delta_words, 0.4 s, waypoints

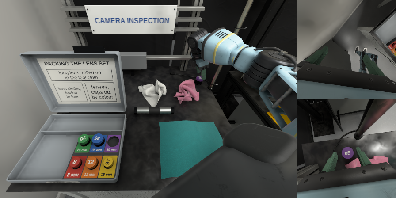R 302 399 601, 37 93 4, 10 0 -100, 58. L -545 182 -83, 0 100 0, 87 0 50, 110. Base. Head -30 45. Camera 465, 0 71 71, 100 0 0

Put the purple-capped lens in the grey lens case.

R right 1 down 24 away 1 tipaway 0 L right 0 B500500500
